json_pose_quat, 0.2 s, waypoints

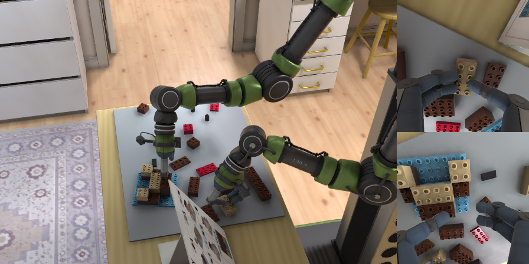R 632 -65 64, -2 -8 -100, -24 -97 8, 41, tips 0 -30 130, 12 28 130, -12 28 130. L 474 77 26, 0 0 -100, 94 33 0, 14, tips 0 16 129, 12 -15 131, -12 -16 131. Base. Camera 733 989 1200, -14 -72 -68, -98 19 0
{"right": {"position": [0.632, -0.065, 0.064], "rotation": [0.042, 0.992, -0.119, -0.005], "gripper": 0.041, "thumb": [0.000, -0.030, 0.130], "index": [0.012, 0.028, 0.130], "middle": [-0.012, 0.028, 0.130]}, "left": {"position": [0.474, 0.077, 0.026], "rotation": [0.003, 0.578, 0.816, 0.000], "gripper": 0.014, "thumb": [0.000, 0.016, 0.129], "index": [0.012, -0.015, 0.131], "middle": [-0.012, -0.016, 0.131]}, "base": [0.000, 0.000, 0.000]}

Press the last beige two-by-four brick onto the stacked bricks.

{"right": {"position": [0.630, -0.071, 0.059], "rotation": [0.048, 0.992, -0.119, -0.005], "thumb": [0.000, -0.030, 0.129], "index": [0.012, 0.029, 0.131], "middle": [-0.012, 0.029, 0.131]}, "left": {"position": [0.474, 0.077, 0.025], "gripper": 0.000, "thumb": [0.000, 0.007, 0.124], "index": [0.012, -0.008, 0.127], "middle": [-0.012, -0.008, 0.128]}}
